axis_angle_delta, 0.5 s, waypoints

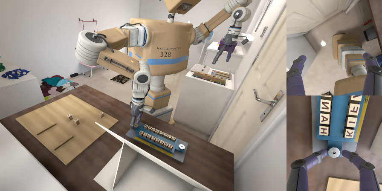R 275 -348 784, 0 0 -100, 56 -83 0, 33, tips 0 -25 145, 0 25 146. L 308 201 1090, 0 0 -100, 0 -100 0, 126, tips 0 75 146, 0 -74 147. Base. Camera 693 -632 1292, -68 50 -54, 54 84 10

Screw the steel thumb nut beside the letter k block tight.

right position: 0.0 0.0 0.0; rotation: 0.06 0.04 1.00 1.1; gripper: 2.5; thumb: 0.0 0.3 0.0; index: 0.0 -0.4 0.0
left position: 0.0 0.0 0.0; rotation: -0.95 0.27 -0.16 0.1
base: 0.0 0.0 0.0
